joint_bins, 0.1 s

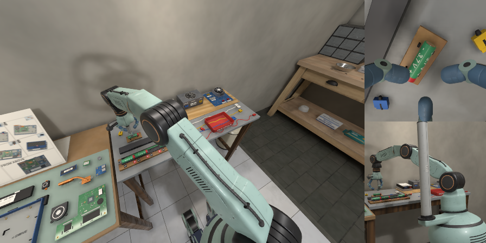R joints -25 50 49 -5 72 24, 585 277 54, 0 -1 -100, 100 5 0, 40, tips 0 -28 133, 24 14 133, -24 14 133. Torso joints 197. Camera 50 178 625, 62 -27 -73, -40 -92 0

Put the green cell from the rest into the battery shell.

128 128 128 128 128 128 72 128 128 128 128 128 128 128 128 128 128
